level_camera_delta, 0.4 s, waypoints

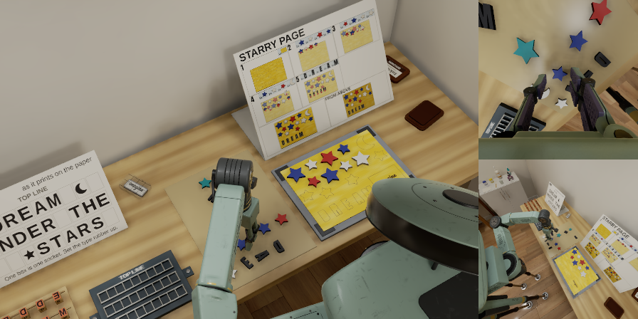R -55 1249 706, 0 100 0, 91 0 -42, 42. Base. Camera 2147, -4 80 60, 100 5 0

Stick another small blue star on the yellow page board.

R500525500500500500500 B500500500
